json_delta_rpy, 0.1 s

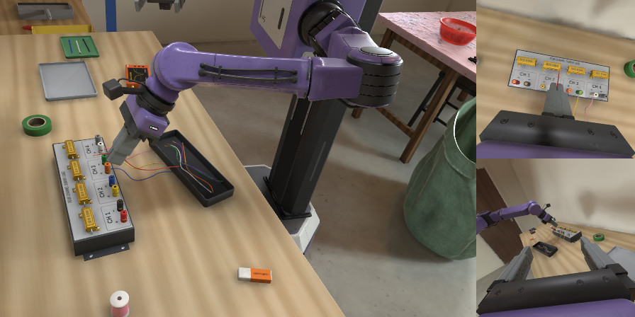R 446 -47 225, 32 94 -7, 93 -33 -15, 94. L 583 435 115, 51 9 -85, 16 -99 0, 1. Camera 605 1040 630, -32 -71 -63, -95 28 16

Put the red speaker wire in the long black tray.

{"left": {"position": {"x": -6.9, "y": -5.9, "z": -2.2}, "rotation": {"roll": 1.4, "pitch": 0.3, "yaw": -3.5}, "grip": 0.03}}
